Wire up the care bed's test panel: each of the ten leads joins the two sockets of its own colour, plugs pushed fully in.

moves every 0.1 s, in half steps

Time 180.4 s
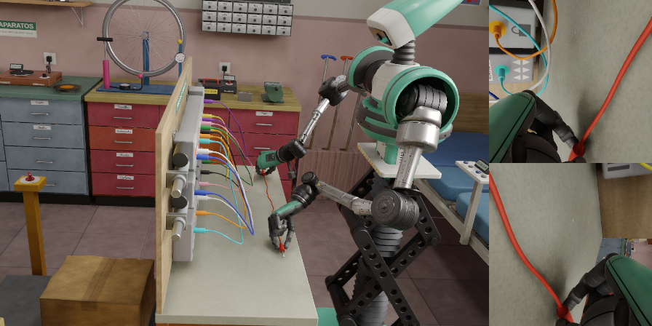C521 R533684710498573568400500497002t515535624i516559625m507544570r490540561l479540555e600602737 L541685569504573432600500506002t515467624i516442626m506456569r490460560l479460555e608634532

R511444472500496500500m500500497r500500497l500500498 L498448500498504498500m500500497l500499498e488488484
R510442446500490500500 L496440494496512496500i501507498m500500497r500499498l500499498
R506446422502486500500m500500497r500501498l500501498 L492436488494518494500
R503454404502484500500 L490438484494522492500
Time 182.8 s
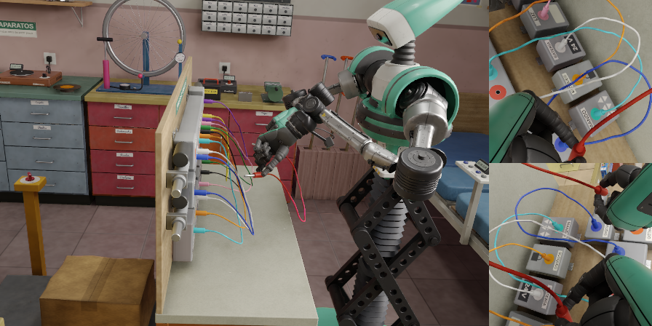C521 R526617600442573537457511411002t516535624i517559625m507545563r490543556l478542551e557604684 L519619551452562438552462423003t516466624i516442626m507455563r490457556l478458551e603594498

R446464434496462498500 L454454483492534490500
R431476450494464500500 L448460484492536490500
R419490468492468502500 L444466488494536490500
R413500479490470502500 L442470490494534492500
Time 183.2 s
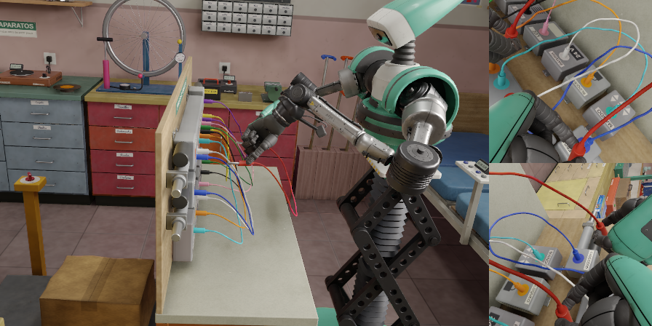C521 R513611588436574519481509402002t516535624i517559625m507545563r490543556l478542551e555600680 L509611548442563448528455415003t516466624i516442625m507455563r490457556l478458551e599591498

R408506489488470502500 L442474490492532492500
R410510493488472502500 L444478490492530492500
R426508496490478502500 L456482493494524494500
R446506498494486500500 L468486495496518496500
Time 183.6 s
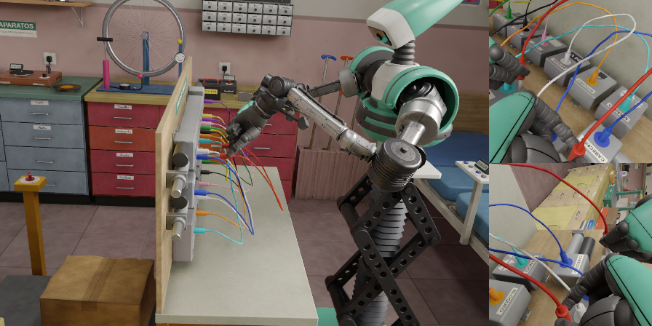C521 R496612585434575501500502400002t516535624i517559625m507545563r490543556l478542551e555599682 L497606547436564458507450413003t516466624i516442625m507455563r490457556l478458551e590592503

R472502499496492500500 L486492498t501487496i502512496
Lt500492498i501508498
L502498500500500500500t500494498i501506498
Lm500501501r500500501
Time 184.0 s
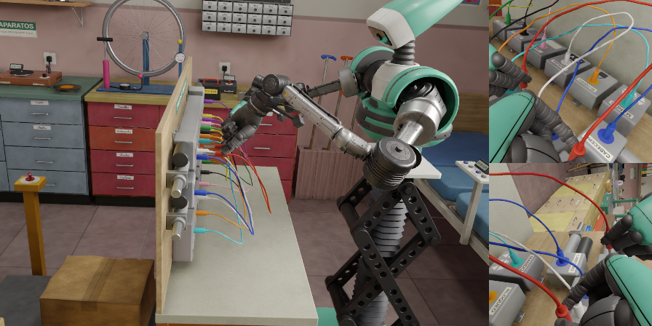C521 R492613584434575498504500400002t516535624i517559625m507545563r490543556l478542551e554599682 L495605547435564460503450414004t516467624i516441626m507455563r490457556l478458551e588592504

hold
hold
hold
R500502506500502502500 L496500498
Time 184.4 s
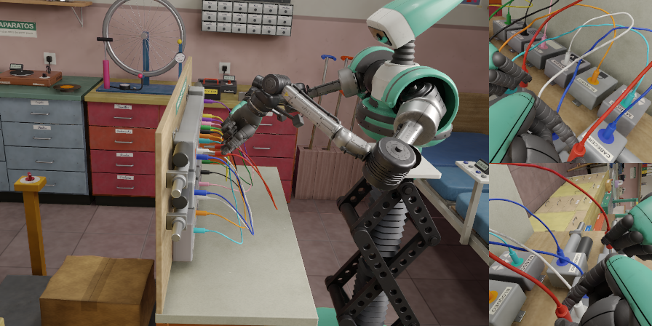C521 R492613584434575498503500400002t516535624i517559625m507545563r490543556l478542551e554599682 L495605547435565460503450414003t516467624i516442625m507456564r490457557l478458551e588592504

R498502508500504504500 L494502496
R494502508500504504500 L490502496
R490502506 L490500498500500498500
R486502504 L488500498
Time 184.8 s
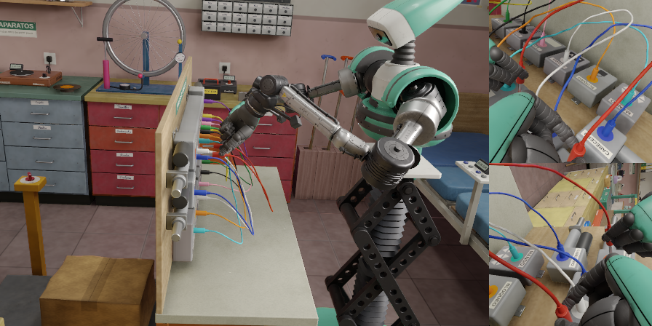C521 R491613586432573499501500400002t516535624i517559625m507545563r490543556l478542551e555599683 L493606546435565460503450414003t516467624i516442625m507456564r490457557l478458551e587592505

R486500502 L486500498
R486498500 L484500498
R486498500 L484500500
R488498500500500502500 L484500500
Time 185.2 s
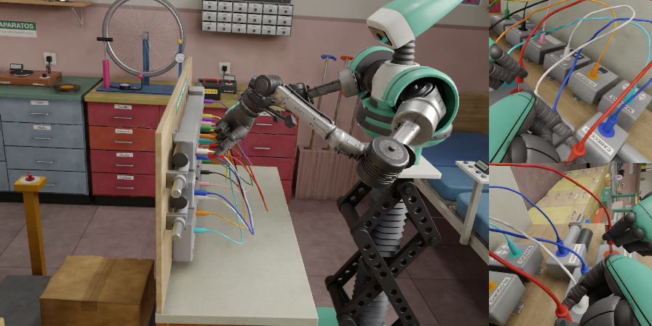C521 R488613586432573499501500400002t516535624i517559625m507545563r490543556l478542551e554599682 L490606546436565460503450414003t516467624i516442625m507456564r490457557l478458551e585592506

R490498500 L486498500
R494498500 L492498500
hold
hold
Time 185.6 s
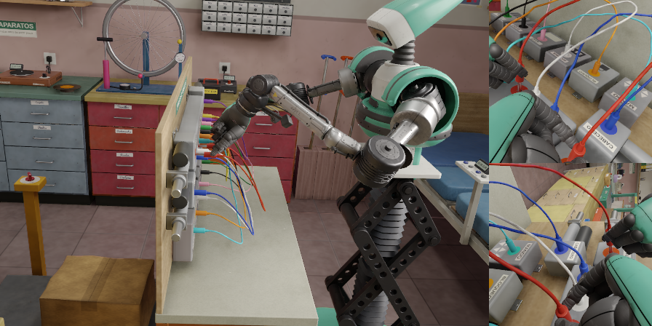C521 R486613586432573499501500400002t516535624i517559625m507545563r490543556l478542551e554598682 L488606545436565460503450414003t515467624i516442625m507456564r490457557l478458551e583592507

hold
R500500500t503516495i501486495
R498500500t504519493i502482493l500500501 L498500500t500491498i501508498m500500501l501501501
R490500500t505530486i505471486m500500501r500500501 L490500500t501486495i502514495
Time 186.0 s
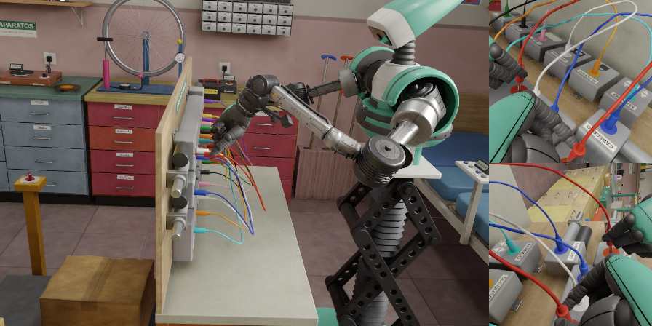C521 R486613586432573499501500400002t517535624i516559625m507545563r490543556l478542551e554598682 L488606545436565460503450414003t515466624i516441626m507456564r490457557l478459552e583592507

R480500499t506536481i507466481 L480498499t501483494i503517494m500499500
R474500499t505537480i507465480r500500499 L474498499t501483494i503518493m500499499r500500499l500500499
R472500501t505536481m500500499r500500499 L472500499t502481493i504520492
R470502503l501500499 L472502499m500500499l500499499
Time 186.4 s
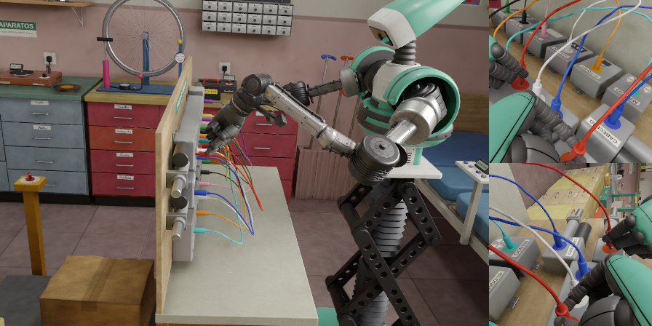C521 R482613585432573499502500400000t518536624i516559625m507545563r490543556l478542551e554597679 L484605545436565460503450414002t517465623i518442626m507455564r490458556l478459551e580592510

R470502503t504536481 L472502497t501478491i503523490
R466504505 L472504495t501475490i502527487
R468504503 L472506495t501472487i501531484
R476504503 L480506497t502469485i503534481
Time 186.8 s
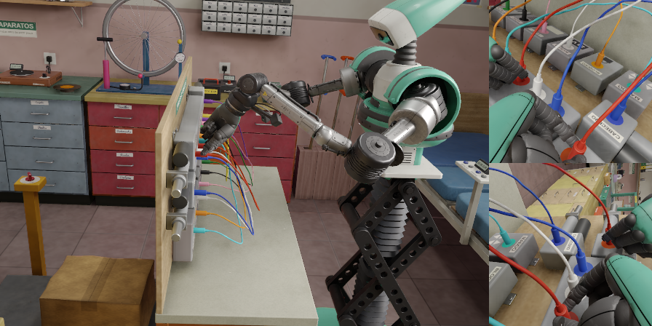C521 R479613585432573499502500400001t519536624i516558625m507545563r490543556l478542551e553596678 L481605545436565460503450414001t517465623i517442626m507455563r490457556l478458551e578592512

Lt503466483i507537478
hold
Rt502537480i507466481
Rt501529487i505473487 Lt502474488i505529485
R486504504t500510497i501490497 L486506496t500491497i501511497
R488504504t500499500i500501500 L490506496t500501500i500499500
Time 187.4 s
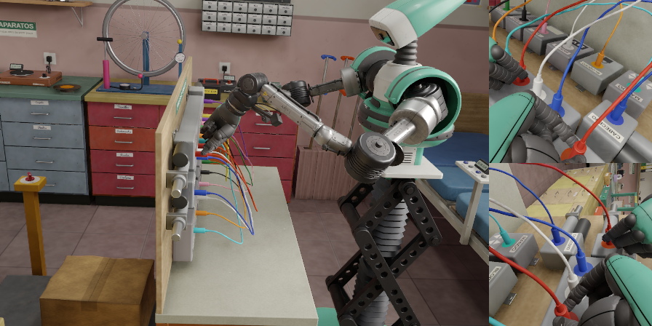C521 R480613585432573499502500400002t519535624i516559625m507545563r490543556l478542551e553596678 L482605545436565460502450414002t517465623i516442626m507455563r490457556l478458551e578592512

R490504504t500499500 L494504498t500501500i500499500
R496502504t499498500i500501500 L500502500t500502500i500499500
R514492504t500498500i500501500 L522490505t500501500i500498500
R532478505t499493500i500504500m500500502r500499501l500499501e498492514 L544476511t500505500i500493500m500500502r500501501l500501501
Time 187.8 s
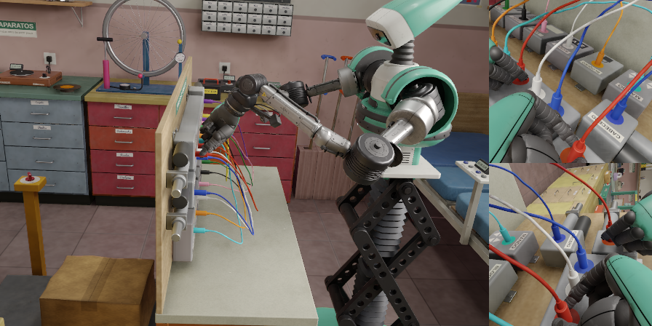C521 R479613586432573499501500400006t519533624i516562626m507545563r490543556l478542551e553596679 L482605545436565460503450414006t517468624i516439626m507455563r490457556l478458551e579592510

R546472503500502500500t498492500i500508499r500497503 L560464516t499508500i499492499m500499504r500501504
R556476506500502498500t497494500m500499507r500498506l501498505 L570464514502498500500t499506501m500500505l501502505
R572492510500506496500i499503500m499500506r500499504l500499504 L584468506506494498500m500500506r500501507l500501503e547482461
R586504512500508494500t498499500m499500506r500500503l501498504 L596470497510492498500l501502506
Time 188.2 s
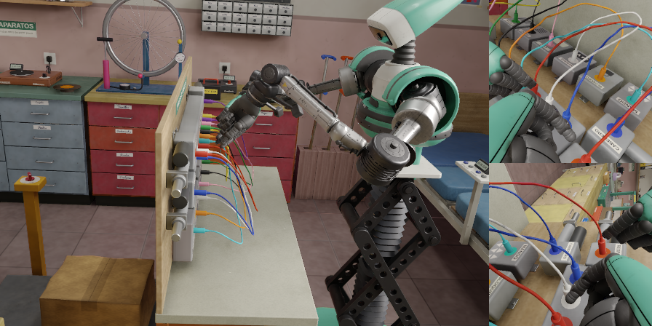C521 R491609587432574500499500400016t516526624i515569625m507544569r490540561l478540555e554597684 L496599548436566460504451413017t516475624i515431625m507455568r490459561l478460555e586590505

R598514517500510494500m500500505r500500502l500499504 L606472489512490498500t499500500r500501505l500501504
R599522521502512492500m500499504r500500502l501499504 L608482485514488498500m499500502r500500502l501501504
R585526522500512492500m500500502r500500502l500500503 L591498479514488498500r500500501
R567530522500512492500m500500501r500500502 L571512474516488498500m500500502l500500501
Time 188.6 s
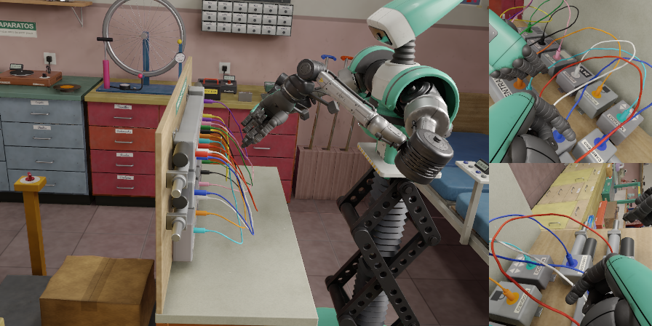C521 R510613591436576505491500400016t515525624i515569625m506543573r490540563l479539559e558602690 L517595545439569461511459409017t515475624i515431625m506455572r490460566l479461559e606582494

R555534524500512492500m500500501r500500502 L557520474518488499500
R551544528500514492500r500500502 L551534467520488499500m500501501e628356496
R549554533498516492500 L549552455524484499500m500501501e620368518
R549564539498518490500 L548566445528480499500
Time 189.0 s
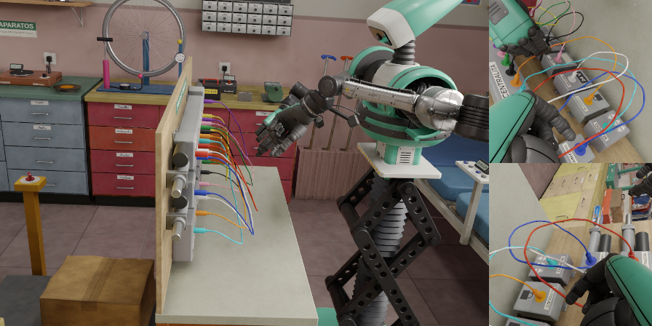C521 R521622597441580511482500402016t515525624i515569625m506543574r490540566l478539560e562608695 L529603538444575466519472406016t515475624i515431625m506456573r490460566l478461560e631556492

R547568541498520488500 L546578443532478499500m500501501
R543570539498520490500 L539590449530478499500
R539566533498516490500 L533596461526480499500
R533560529498514492500 L525596481520482499500
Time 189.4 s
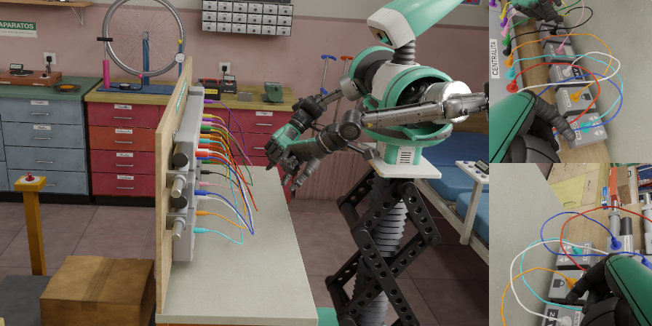C521 R530636605449584517469500405016t515525624i515569625m506543574r490540566l478539560e571615702 L537621529449582474533492406016t515475624i515431625m506457574r490460566l478461560e643549496

R527550525498512494500 L518594503514484496500
R523540519498508496500 L513586518510488496500
R518530513500506496500 L507572524506492496500
R514524510500506496500e510502508 L505562524504494496500
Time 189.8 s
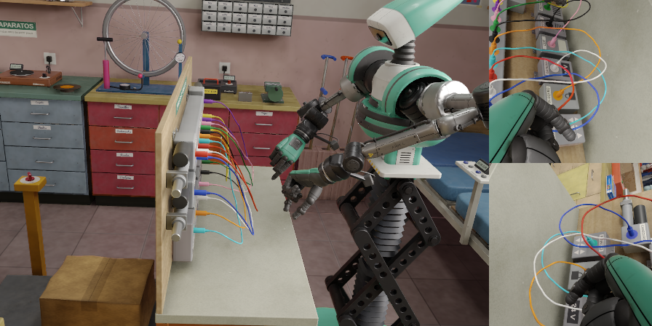C521 R536645610453586519463500407016t515525624i515569625m506543574r490540566l478539560e576619705 L540639531453585477542498409016t515475624i515431625m506457574r490460566l478461560e637551494

R512520508 L503556524504496498500
R510518506500502498500 L503550522504496498500
R510514504500502500500 L502536516502496498500
R506506502500502500500 L502516508
